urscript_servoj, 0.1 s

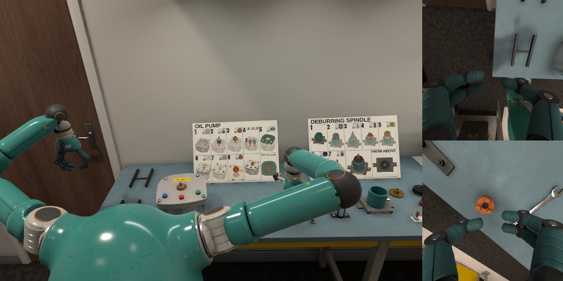R joints 85 116 -74 109 105 -73 53, 392 -504 74, 1 -1 -100, 78 -62 2, 28, tips 0 -23 129, 12 22 130, -12 22 130. L joints 104 92 -48 106 -70 111 -44, 439 335 251, 1 -1 -100, 0 -100 1, 26, tips 0 22 129, 12 -21 130, -12 -21 131. Torso joints 405. Base. Camera -464 -270 828, 89 6 -46, 4 -100 -6
servoj([1.4840, 2.0161, -1.2842, 1.8995, 1.8293, -1.2822, 0.9234]) # right
rq_move(197) # right
set_thumb([0.000, -0.023, 0.129]) # right
set_index([0.012, 0.022, 0.130]) # right
set_middle([-0.012, 0.022, 0.130]) # right
servoj([1.8101, 1.5992, -0.8445, 1.8482, -1.2144, 1.9296, -0.7764]) # left
rq_move(202) # left
set_thumb([0.000, 0.022, 0.129]) # left
set_index([0.012, -0.021, 0.130]) # left
set_middle([-0.012, -0.021, 0.131]) # left
set_torso([0.405])
set_base([0.000, 0.000, 0.0000])

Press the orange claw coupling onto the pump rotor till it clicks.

servoj([1.4845, 2.0342, -1.2774, 1.9408, 1.8400, -1.2873, 0.8583]) # right
set_thumb([0.000, -0.024, 0.129]) # right
set_index([0.012, -0.020, 0.131]) # left
set_base([0.000, 0.000, 0.0001])
